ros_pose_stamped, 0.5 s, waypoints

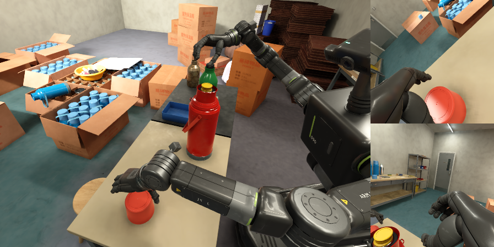R 573 -224 402, 40 57 -71, 88 -3 47, 40, tips 14 19 125, 21 74 125, 4 74 126, -12 75 121, -27 77 109. L 773 177 105, 0 0 -100, -91 41 0, 96, tips 15 18 120, 21 -108 123, 3 -112 122, -13 -113 118, -28 -110 98. Camera 638 487 634, 0 -79 -62, -100 -3 4
right_pose: {position: {x: 0.5726, y: -0.2243, z: 0.4023}, orientation: {x: -0.612, y: -0.695, z: -0.376, w: 0.041}}
right_gripper: {position: 0.0402}
right_thumb: {thumb_x: 0.0145, thumb_y: 0.0191, thumb_z: 0.1246}
right_index: {index_x: 0.0207, index_y: 0.0743, index_z: 0.1250}
right_middle: {middle_x: 0.0045, middle_y: 0.0743, middle_z: 0.1257}
right_ring: {ring_x: -0.0124, ring_y: 0.0746, ring_z: 0.1215}
right_little: {little_x: -0.0274, little_y: 0.0769, little_z: 0.1090}
left_pose: {position: {x: 0.7731, y: 0.1766, z: 0.1047}, orientation: {x: 0.544, y: -0.839, z: 0.000, w: 0.003}}
left_gripper: {position: 0.0960}
left_thumb: {thumb_x: 0.0152, thumb_y: 0.0179, thumb_z: 0.1195}
left_index: {index_x: 0.0206, index_y: -0.1080, index_z: 0.1232}
left_middle: {middle_x: 0.0035, middle_y: -0.1123, middle_z: 0.1222}
left_ring: {ring_x: -0.0128, ring_y: -0.1128, ring_z: 0.1184}
left_little: {little_x: -0.0279, little_y: -0.1096, little_z: 0.0981}

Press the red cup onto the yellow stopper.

right_pose: {position: {x: 0.5724, y: -0.2246, z: 0.4022}, orientation: {x: -0.612, y: -0.695, z: -0.376, w: 0.041}}
right_gripper: {position: 0.0397}
right_thumb: {thumb_x: 0.0148, thumb_y: 0.0187, thumb_z: 0.1241}
right_index: {index_x: 0.0207, index_y: 0.0742, index_z: 0.1251}
right_middle: {middle_x: 0.0045, middle_y: 0.0738, middle_z: 0.1255}
right_ring: {ring_x: -0.0125, ring_y: 0.0741, ring_z: 0.1216}
right_little: {little_x: -0.0271, little_y: 0.0764, little_z: 0.1087}
left_pose: {position: {x: 0.7748, y: 0.1786, z: 0.1014}, orientation: {x: 0.544, y: -0.839, z: 0.001, w: -0.001}}
left_thumb: {thumb_x: 0.0153, thumb_y: 0.0180, thumb_z: 0.1195}
left_index: {index_x: 0.0208, index_y: -0.1116, index_z: 0.1204}
left_ring: {ring_x: -0.0128, ring_y: -0.1130, ring_z: 0.1184}
